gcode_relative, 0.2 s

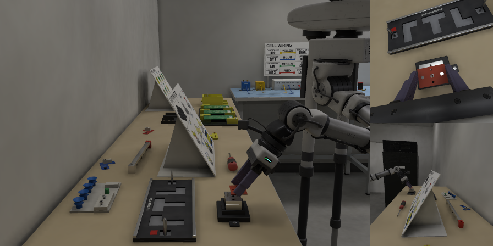R 788 66 76, 45 -40 -80, -67 -74 -1, 59. Base. Camera 1457 671 436, -62 -75 -21, -77 64 -2

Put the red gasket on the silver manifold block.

G91 G1 X2.8 Y-2.4 Z-0.1 A0.0 B0.0 C0.0 S48.9
